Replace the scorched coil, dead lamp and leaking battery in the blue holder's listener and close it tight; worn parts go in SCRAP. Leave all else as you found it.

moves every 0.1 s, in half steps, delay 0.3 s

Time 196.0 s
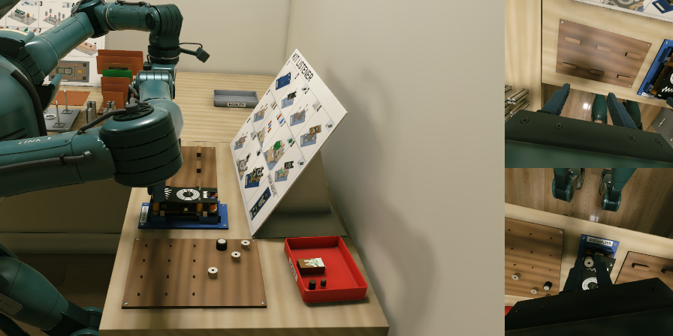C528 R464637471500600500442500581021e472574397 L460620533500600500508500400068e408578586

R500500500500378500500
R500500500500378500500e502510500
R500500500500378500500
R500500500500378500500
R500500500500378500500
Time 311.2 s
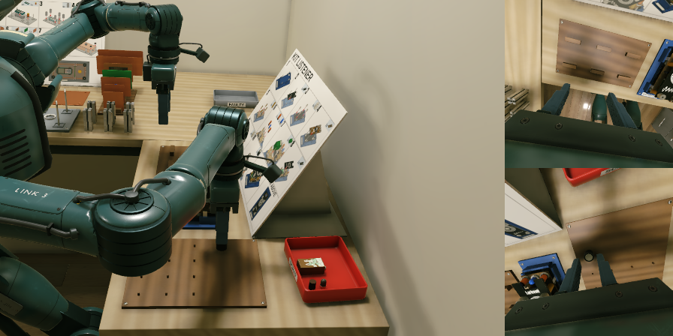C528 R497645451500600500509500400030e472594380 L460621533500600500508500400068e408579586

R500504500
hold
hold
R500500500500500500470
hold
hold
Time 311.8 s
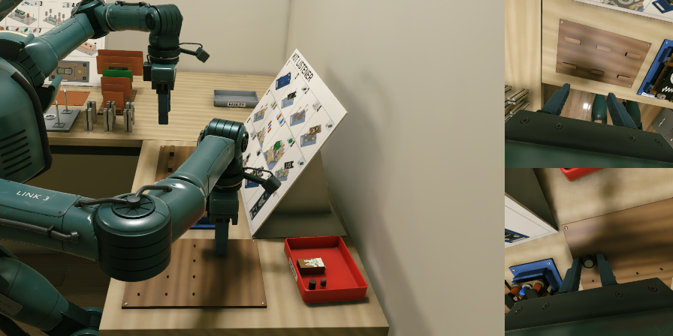C528 R497650451500600500509500400030e472595380 L460620533500600500508500400068e408579586

hold
R500494500
R500470500
R498440504
R488418518
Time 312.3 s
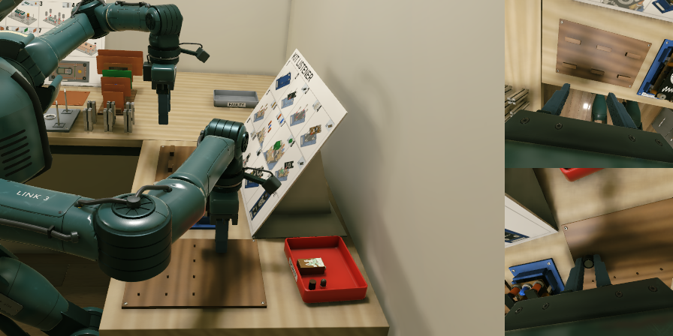C528 R497650451500600500509500400019e472595380 L460621533500600500508500400068e408579586

R475412535
R458436561
R446466581
R442488589
R444500585500500502500
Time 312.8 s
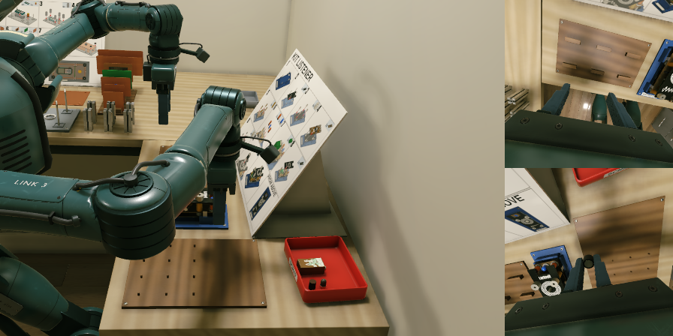C528 R494634455501600500508500400019e473588383 L460621533500600500508500400068e408579586

R456516565
R475528539
R490522516
hold
R500500500
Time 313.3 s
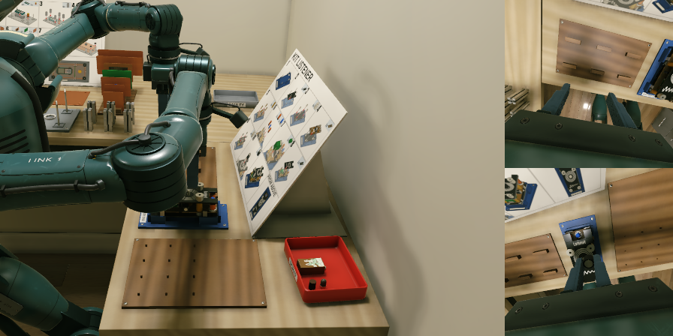C528 R481630474500600500509500400019e474585402 L460621533500600500508500400068e408579586

hold
R500502500 Le498492502
R500510500
R498520500502500500500
R498522500
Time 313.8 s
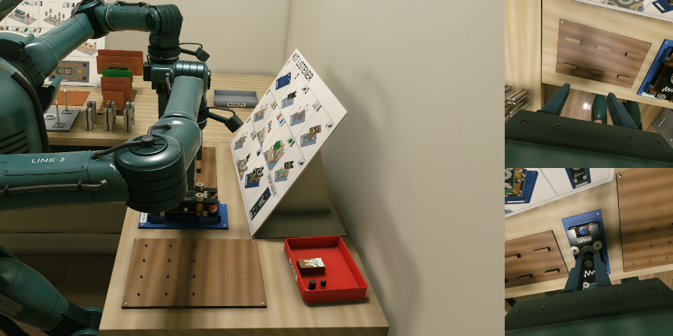C528 R479634478500600500508500400019e474586403 L460621533500600500508500400068e408579586

R500516500
hold
hold
hold
R500512500
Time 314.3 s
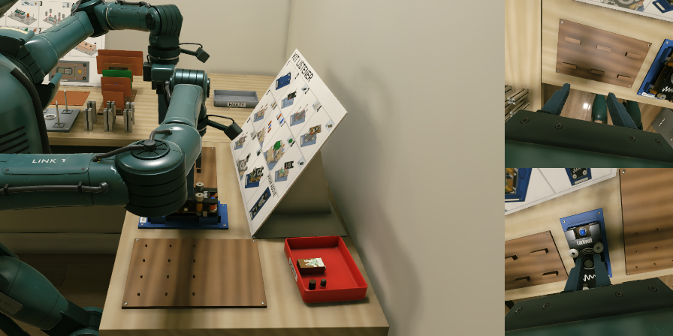C528 R479637478500600501509501400019e474588403 L460621533500600500508500400068e408578586

R500520500
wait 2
R500506500
R500498500
R500496500
R500494500
hold
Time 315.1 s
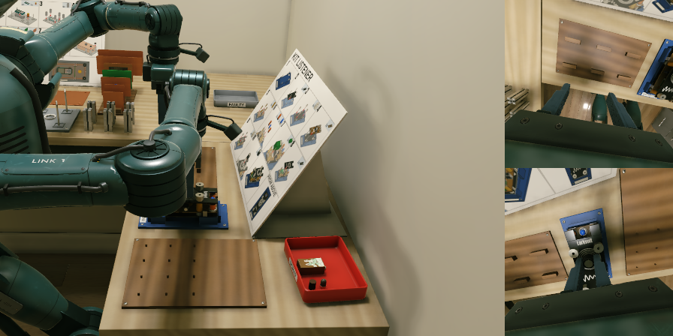C528 R479637478500600501509501400019e474588403 L460621533500600500508500400068e408578586

hold
R500500500
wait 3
R500498500500500500510
R500490498500500500508
R498460496
R496432488
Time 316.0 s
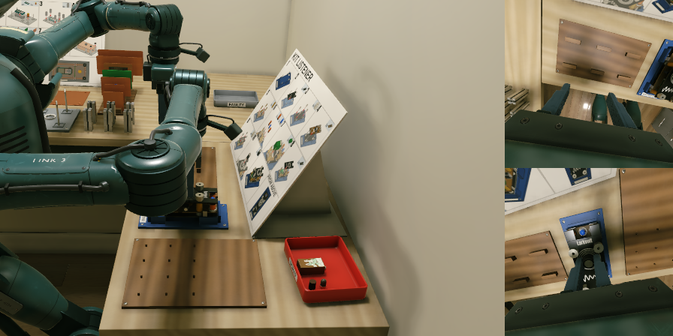C528 R479637478500600500509500400019e474588403 L460621533500600500508500400068e408578586

R491434460
R484452430500500500540
R478470405500500500540
R477482395498500500540
R475488391498500500540
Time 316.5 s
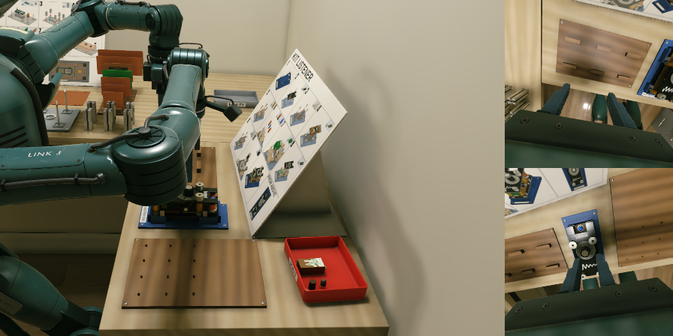C528 R478626474500600500509500400027e474582400 L460621533500600500508500400068e408578586

R475490391500500502534e467482391
R475490391500500502500e457478391
R475488391e451492395
R475488391e445504401
R477488393e438508406
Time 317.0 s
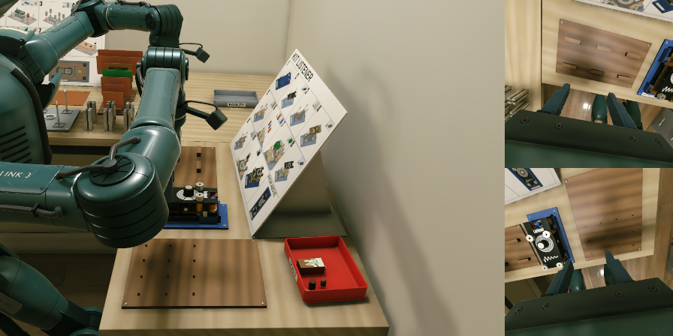C528 R472621447501600500509500400064e469580373 L460621533500600500508500400068e408578586

R480490409e442510422
R484494430e451510443
R491498462e471504467
R496500486
hold
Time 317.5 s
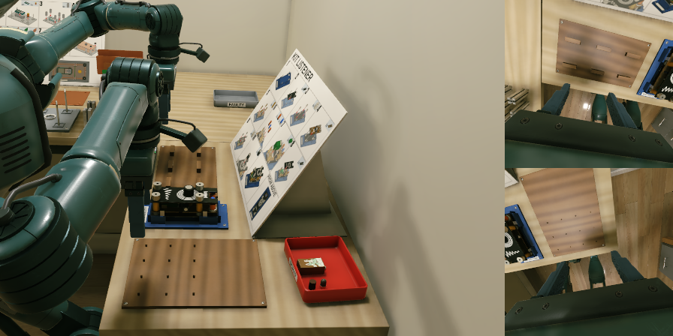C528 R466617420501600501508501400080e454580348 L460620533500600500508500400068e408578586

hold
hold
hold
hold
hold
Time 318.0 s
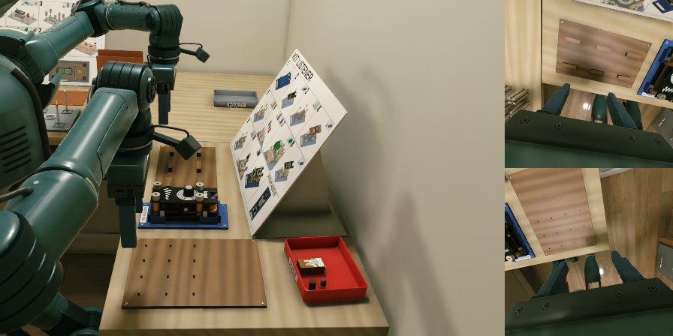C528 R464617415500600500508500400080e451580343 L460621533500600500508500400068e408578586

hold
hold
hold
hold
hold
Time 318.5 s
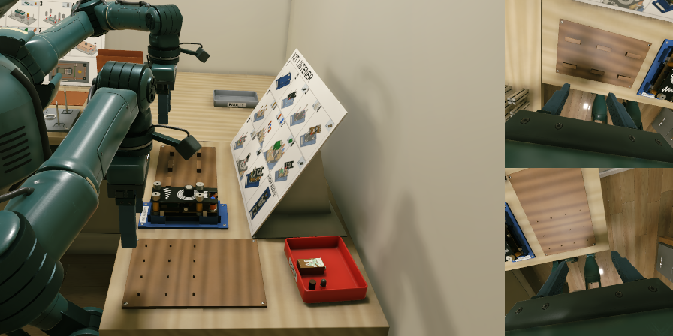C528 R464617415500600500508500400080e451580343 L460621533500600500508500400068e408578586

done
